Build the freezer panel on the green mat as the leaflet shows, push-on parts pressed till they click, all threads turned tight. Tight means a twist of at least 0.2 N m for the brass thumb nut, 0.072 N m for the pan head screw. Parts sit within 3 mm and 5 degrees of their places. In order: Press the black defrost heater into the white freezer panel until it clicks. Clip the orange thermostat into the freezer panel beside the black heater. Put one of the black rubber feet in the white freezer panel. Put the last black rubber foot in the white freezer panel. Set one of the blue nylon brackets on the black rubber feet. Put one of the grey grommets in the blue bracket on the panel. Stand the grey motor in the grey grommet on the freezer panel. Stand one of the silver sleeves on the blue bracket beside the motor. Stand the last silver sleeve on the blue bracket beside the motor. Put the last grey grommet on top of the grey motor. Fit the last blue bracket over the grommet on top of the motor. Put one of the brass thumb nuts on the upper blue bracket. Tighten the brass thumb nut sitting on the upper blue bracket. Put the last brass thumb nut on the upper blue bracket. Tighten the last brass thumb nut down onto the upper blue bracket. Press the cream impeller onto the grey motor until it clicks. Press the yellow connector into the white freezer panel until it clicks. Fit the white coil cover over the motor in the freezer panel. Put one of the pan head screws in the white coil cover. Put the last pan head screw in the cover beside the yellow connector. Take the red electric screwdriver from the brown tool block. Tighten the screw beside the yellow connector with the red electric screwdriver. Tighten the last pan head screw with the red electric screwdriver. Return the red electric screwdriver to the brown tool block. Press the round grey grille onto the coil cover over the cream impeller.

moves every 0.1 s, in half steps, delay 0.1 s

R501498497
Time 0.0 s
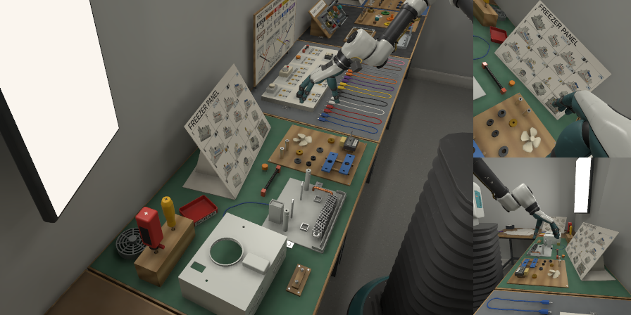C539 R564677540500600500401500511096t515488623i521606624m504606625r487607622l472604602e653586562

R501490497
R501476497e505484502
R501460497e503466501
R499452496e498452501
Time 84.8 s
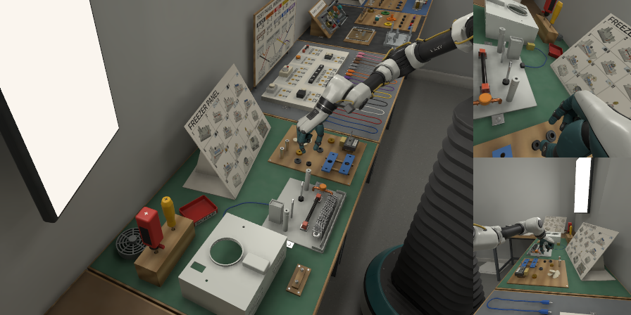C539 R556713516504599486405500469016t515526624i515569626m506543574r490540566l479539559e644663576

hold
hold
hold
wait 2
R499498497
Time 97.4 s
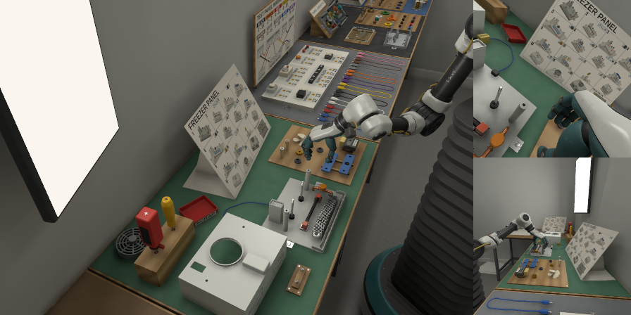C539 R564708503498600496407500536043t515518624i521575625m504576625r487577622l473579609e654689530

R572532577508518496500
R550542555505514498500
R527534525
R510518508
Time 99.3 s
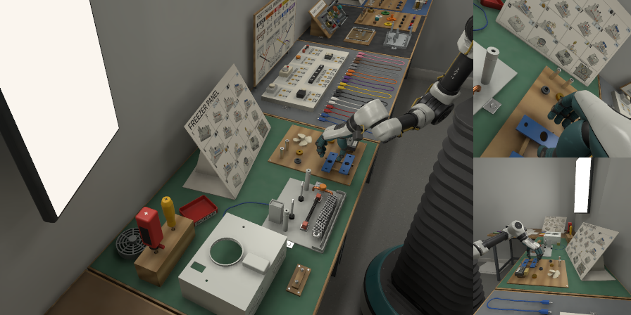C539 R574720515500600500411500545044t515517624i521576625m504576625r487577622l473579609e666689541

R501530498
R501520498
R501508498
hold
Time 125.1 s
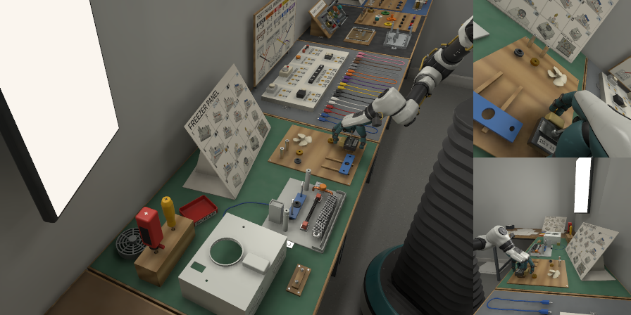C539 R595722538500600500411501545078t515500624i524593625m506593625r490540566l478540560e678667580

hold
Rt500507500i500495500m500495500
hold
Rt500507500i500495500m500495500
Rt500506500i500495500m500495500
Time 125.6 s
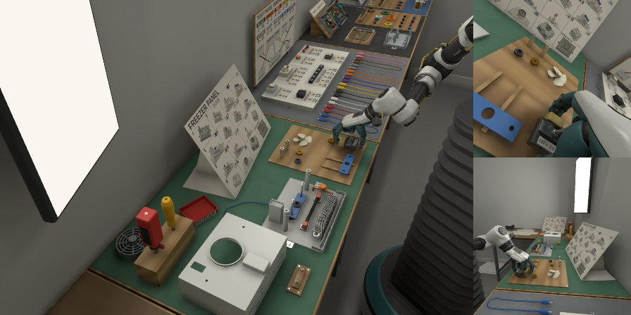C539 R595722538501600500411501545067t516506624i524588625m506588625r490540566l478540560e678667580

Rt499506500i500495500m500495500
Rt499505500i500495500m500495500
Rt499500500i500495500m500495500
Rt500503500i500499500m500499499
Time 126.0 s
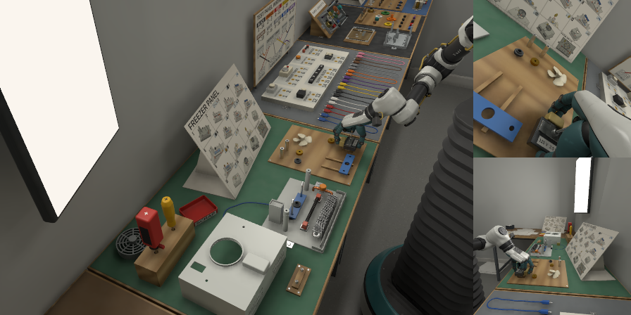C539 R595722538500600500411501545060t515509624i524584625m506584626r490540566l478540560e678667580

Rt501510500i500496500m500496499r500500498l501500498
Rt501518499i499494500m500494499r500500497
Rt501520498i499492500m500492499l501500497
Ri499491500m500491499r500500497
Ri500490499r500500497l500500498
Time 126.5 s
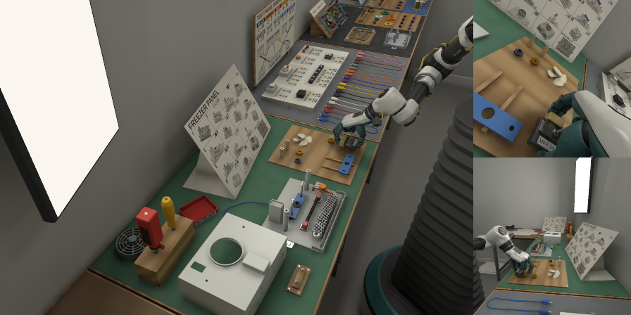C539 R595722538501600500411501545057t515511624i523583626m506583625r490540563l479540557e678667580

Rr500500497l500500498
Rr500500497l500500498
R498492495
R493464489r500501497l500501498
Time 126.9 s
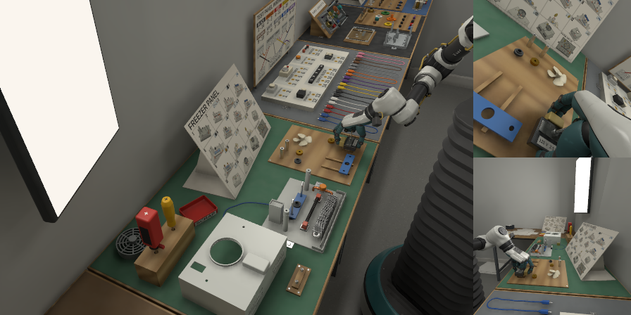C539 R595722538501600500411501545057t515511624i524583625m507583625r490540560l479540555e678667580

R485432477500496500500
R463414450500494500500
R441418423502490501500t502518498r500501498l500501498
R428432401502490501500
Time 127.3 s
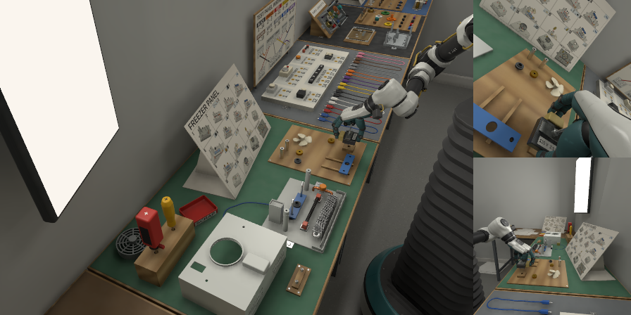C539 R589709531500600499409501542057t515511624i524583625m507583625r490541558l478541553e670672575

R427446390502490501500
R429460385500492500500r499501499
R429466378500494500500
R432474377
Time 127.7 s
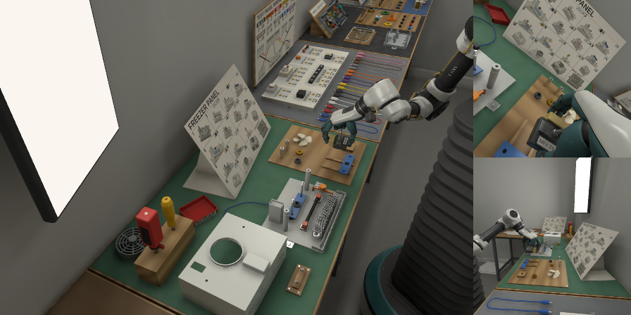C539 R575701510501600500407501537057t515511624i524583625m507583625r490542556l478542551e660689536

R433476375
R430476377
R426468381499504502500
R421460390499506502500
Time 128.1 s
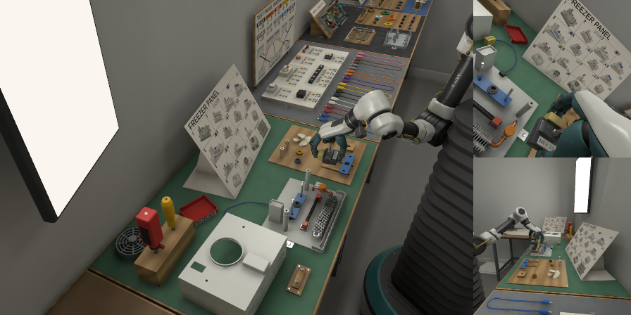C539 R562697486501600500407501537057t515511624i524583625m507583625r490542556l478542551e649686505

R415456401499508502500
R409470411499510502500
R409498422499510502500
R430548442500510500500
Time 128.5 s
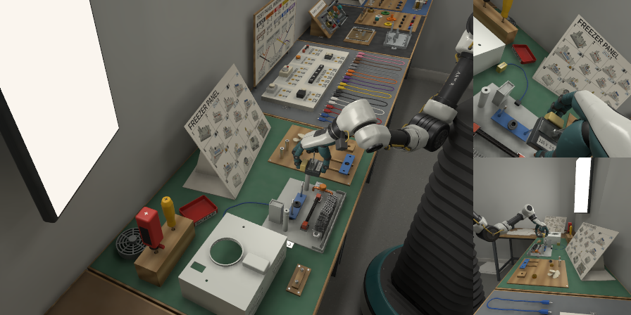C539 R544692469501600500409501542057t515511624i524583625m507583625r490542556l478542551e634674489

R458594463
R483614483499504502500
R496602494
R502562501
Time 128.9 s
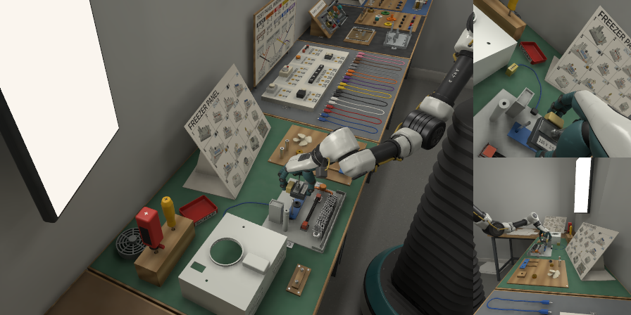C539 R538711463501600501411500545057t515511624i524583625m507583625r490542556l478542551e632672488

R503526503
hold
R504498501
hold
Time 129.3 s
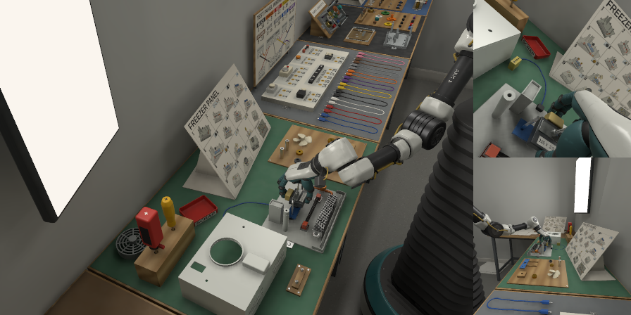C539 R538715464500600500411500545057t515511624i524583625m507583625r490542556l478542551e632673488

hold
hold
R506494502
hold
hold
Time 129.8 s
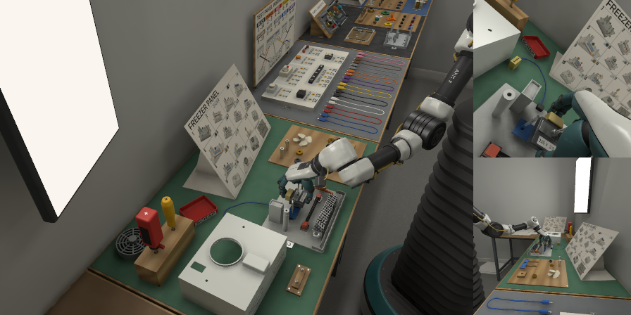C539 R538715464500600500411500545057t515511624i524583625m507583625r490542556l478542551e633673489

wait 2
R502496501t502519498i498491500r500501500
R502500501503500499500
R504504501
R503506499
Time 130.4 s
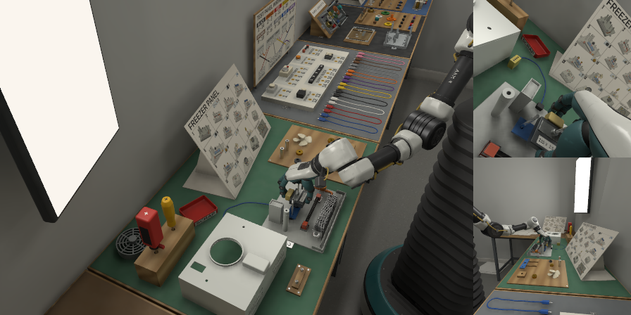C539 R538716464501600501411500545057t516511625i523583626m506583625r490543556l478542551e632673488

R503506499
R503506499
R504506501
R504506501
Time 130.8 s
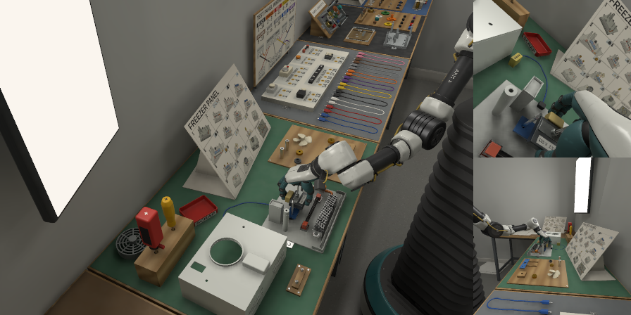C539 R538718464501600501411500545057t516511625i523583626m506583625r490543556l478542551e633673489

hold
R503498499
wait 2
R503496499t500518498i500490499
hold
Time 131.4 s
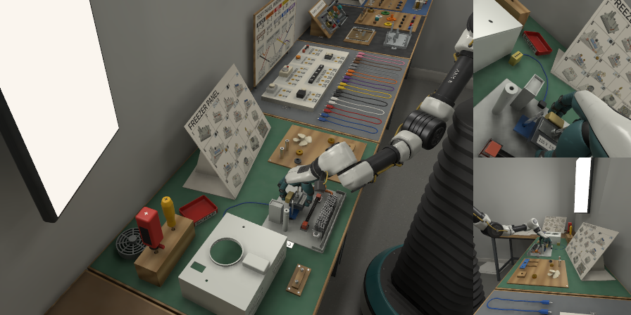C539 R538718464501600501411500545057t516511625i523583626m506583625r490543556l478542551e633673489

hold
hold
hold
hold
Rt500511499i500495500m500495499
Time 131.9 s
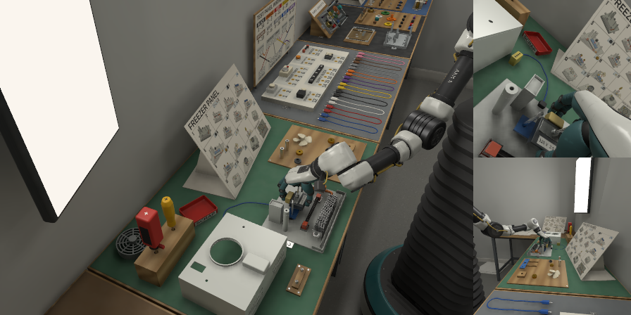C539 R538718464501600501411500545057t515511625i524583626m506583625r490543556l478542551e633673489

Rt500502500i500499500m500499500
Rt500498500i500502500m500502500
Rt500496500i500504500m500504500
Rt500492500i500508500m500508500r500499501l500499501
Rm500506500r500499504l500498504
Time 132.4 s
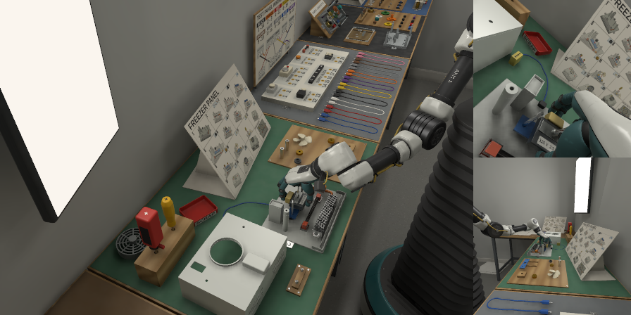C539 R538718464501600501411500545063t515508625i524586626m506586625r490543556l478542551e633673489

Rt500496500i500503500l500499503
Rr500499507l501498503
Rl501498503
Rr500499505
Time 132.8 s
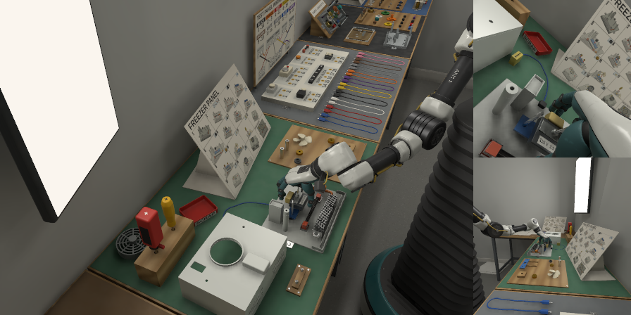C539 R539718464501600501411500545074t515503625i524591626m506591626r490541562l478539555e633673489

R502490501r500500502l501500502
R502474501r500500502l501500502
R502458501r500500501
R504450499l500500501
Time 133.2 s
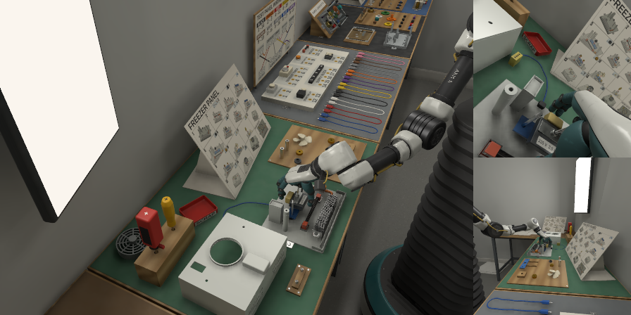C539 R538716464501600501411500545074t515503625i524591626m506591626r490541566l479538558e632673488

R505456498l500501501
R503472499
hold
hold
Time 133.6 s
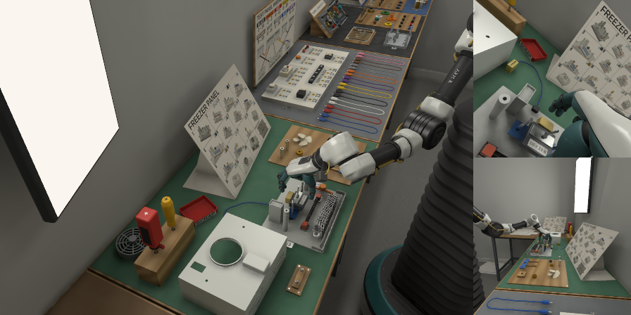C539 R539710464501600501411500545074t515503625i524591626m506591626r490540566l479539559e632672488

hold
hold
R504496499t500499500i499502500m500496499
Rt500495500i497506500m499479493
Rt500490499i494511499m498462477
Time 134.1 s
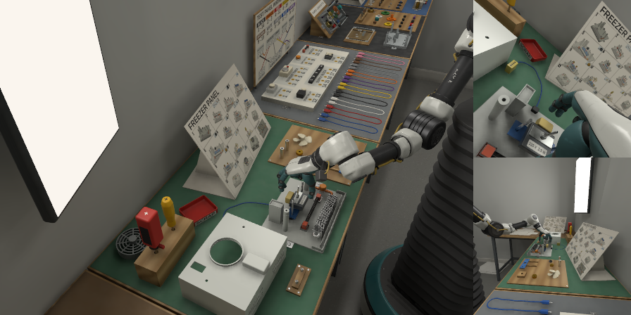C539 R539710464501600501411500545073t515501625i523593626m506585624r490540566l479539560e632672488

R503496499t500487499i493512498m499460462
Ri494508498m501474461
Rt500494499
hold
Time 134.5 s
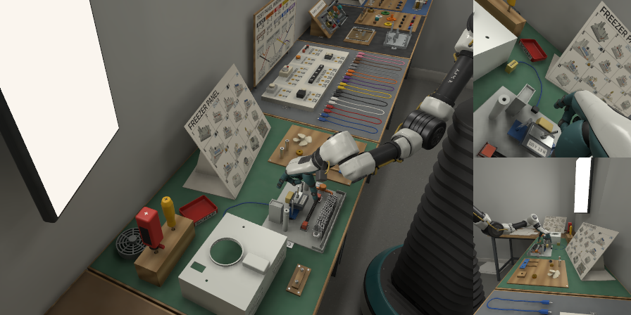C539 R539710464501600501411500545072t515488623i515605624m506544581r490540566l479539560e632672488

Rm500499494
Rm500500495
hold
hold
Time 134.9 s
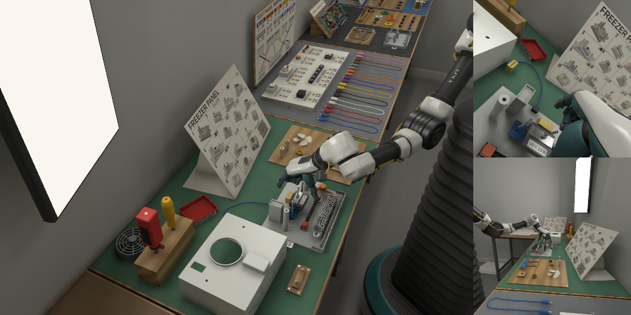C539 R539710464501600501411500545072t515487623i515605624m506544574r490540566l479539560e632672488

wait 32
R519476524502502501500t500508502i500486502
R534458553506502500500t500512502i500482502
R538450593506502500500t500512501
R530458617506502500500t500511500i500489500
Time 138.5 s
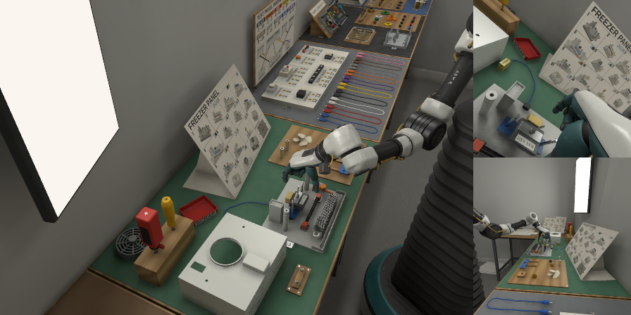C539 R543704473501600504411499546053t515498625i515589626m506544574r490540566l479539560e635676493

R510470636506500500500t500509500i500489500
R488480632504496499500t500511500i500489500
R445488610504494499500t500511500i500489500
R412494578503492499500t500509500i500489500
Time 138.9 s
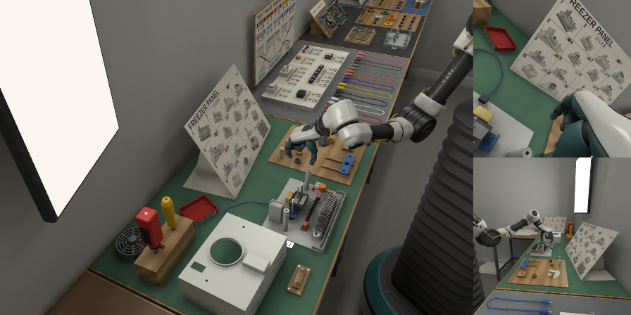C539 R541700497500600506410497544035t515511625i515576626m506544574r490540566l479539560e632680512

R406512542503492499500t500509500i500494500
R425528519504492501500t500509500i500495500
R458528504t500510500
R485510501501498503500t500510498i501486497m500500499r500500499l500500499
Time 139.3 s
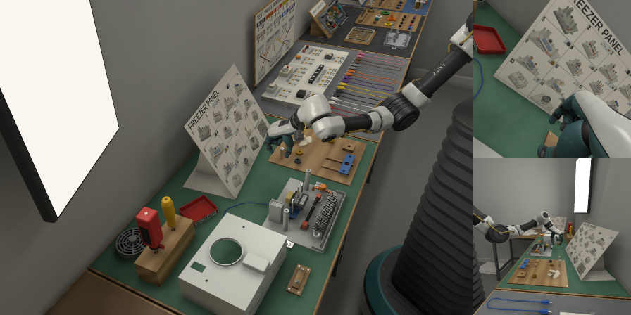C539 R525705504501600509408497540020t515521625i515569626m506544574r490540566l479539560e623674515

Rt500504500i500499500m500500501r500499500l500500501
Rt500501500m500500501r500499500l500500501
Ri499506501r500500501l500500501
B501503498
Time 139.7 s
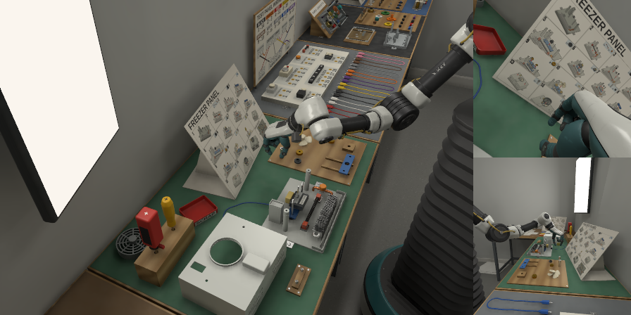C539 R525705504500600508408497540015t515526625i515567626m506544575r490540566l479539560e623674515

Rr500501500 B505512491
B512524481
B518537471
B523547464
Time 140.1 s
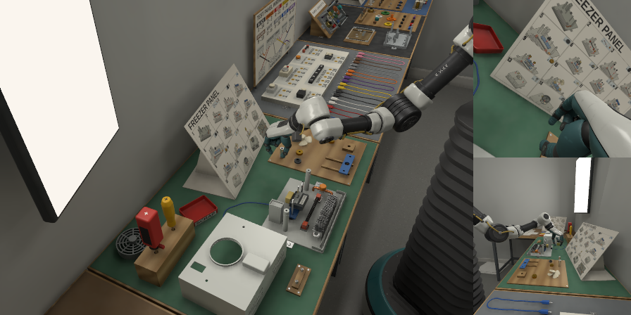C539 R528705504500600508410497544015t515526625i515567625m506544575r490540566l479539560e626674508

B527554458
B530557455
B530557455
B528554457
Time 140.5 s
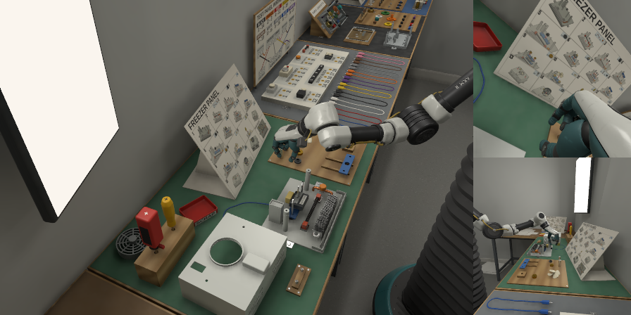C539 R534704498501600508416497555015t515526625i515567625m506544575r490540566l479539560e631674493

B524547462
R502498502 B519538470
B512526480
B506513490
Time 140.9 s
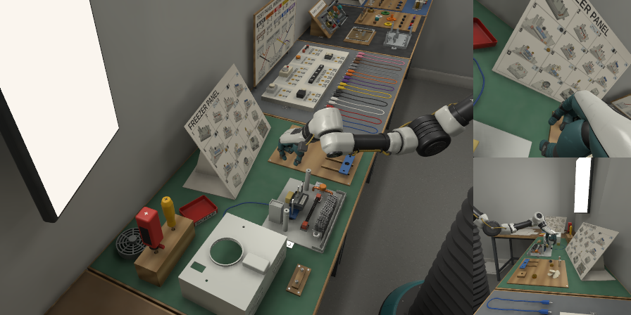C539 R537705494502600508422497562015t515526625i515567625m506544575r490540566l479539560e634674481

hold
hold
hold
hold
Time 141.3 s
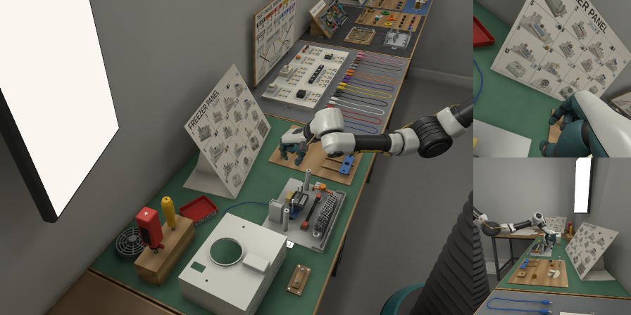C539 R537705496502600508422497563015t515526625i515567625m506544575r490540566l479539560e635674481

hold
hold
hold
hold
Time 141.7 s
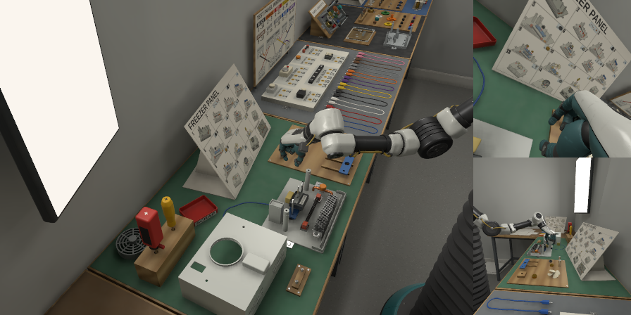C539 R537705495502600508422497562015t515526625i515567625m506544575r490540566l479539560e634674480

hold
hold
R498498524502494500500
R496500552504490500500
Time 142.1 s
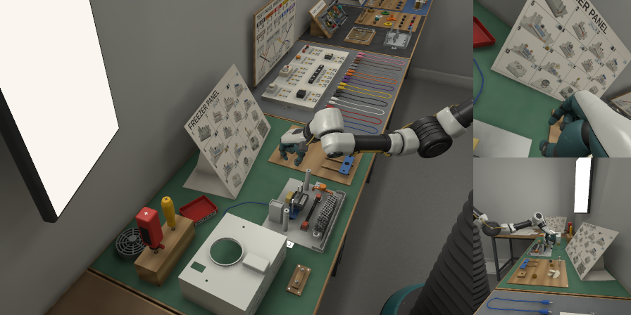C539 R537705496502600508421497562015t515526625i515567625m506544575r490540566l479539560e634674481

R491504586506484499500
R489504603506480499500
R486502613508476499500
R487498607508478501500
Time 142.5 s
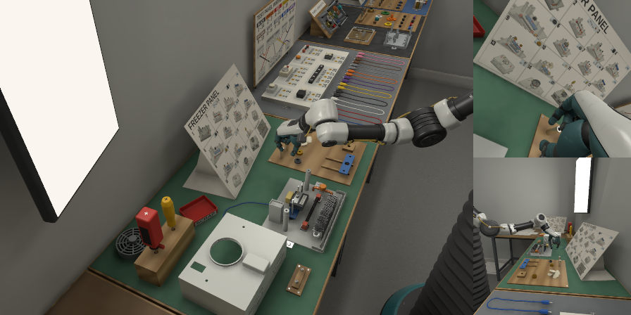C539 R534706515502599513414495551015t515526625i515567625m506544575r490540566l479539560e635671494

R491512578506484503500
R496524546502490502500
R502524518
hold
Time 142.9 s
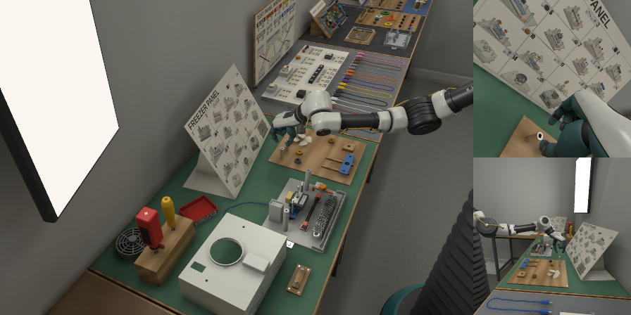C539 R533710526501599515410494544015t515526625i515567625m506544575r490540566l479539560e635669501

hold
R502496498
hold
R502506498502500500500
R504524498
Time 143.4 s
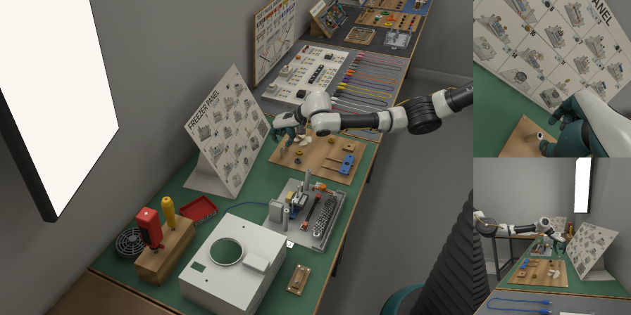C539 R533711526500599515410494544015t515526625i515567625m506544575r490540566l479539560e635669501

R504536498
R504536500
R502522500
hold
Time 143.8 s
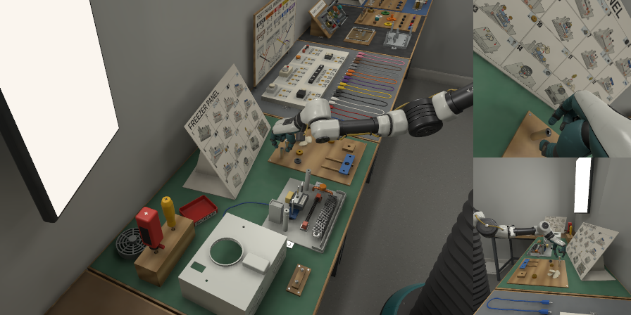C539 R533718527501599516410494544015t515526625i515567625m506544575r490540566l479539560e635670499

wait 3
R504496498
Rt500506500i500495500
hold
Ri500495500
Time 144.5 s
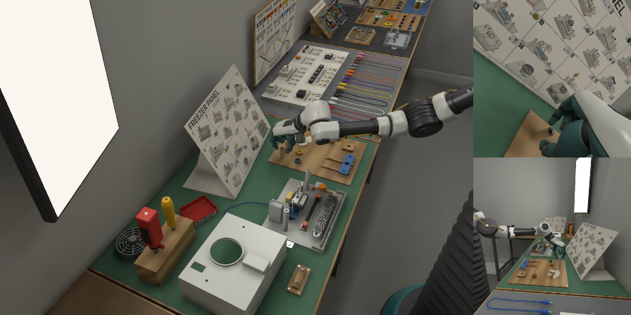C539 R533718527501599516410494544012t515528625i515565626m506544575r490540566l479539560e635670499

Rt500505500i501494500
Rt500505500i501495500
Rt500505500i501494500
Rt500502499i500497499l500500499
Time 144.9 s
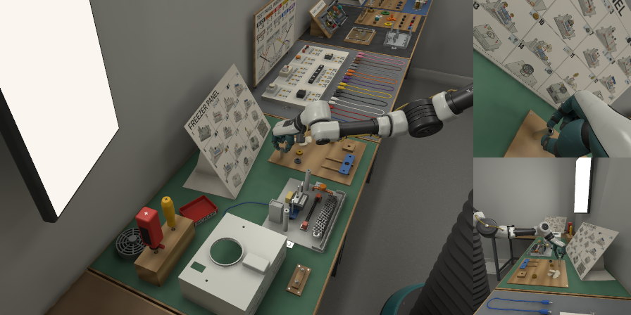C539 R533718527501599516410494544004t515533625i516560626m506544575r490540566l479539560e635670499

Rt500506498i500493498m500500498r500500498l500500498
R502496498t501509497i501491497m500500497r500500497l501500497
hold
Rt501510497i502491497m500500497r500500497l501501497
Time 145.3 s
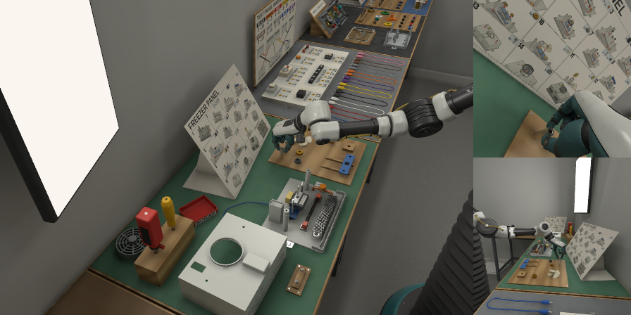C539 R533718527501599516410494544002t515534624i516558626m506544573r490540564l479539558e635670499

Rm500500497r500500497
Rm500500497l501500498
Ri501491497m500500497r500500497l500500498
hold
